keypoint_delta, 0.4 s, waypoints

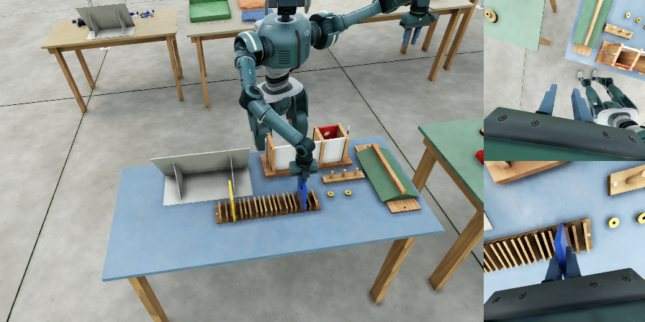R 199 1079 965, 0 100 0, 99 0 13, 9. L 693 674 1401, 1 100 0, -99 1 -17, 30. Base. Camera 1203, -4 69 72, 100 5 0

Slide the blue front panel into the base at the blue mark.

R498395514509500500492500497 L500500500 B500500500
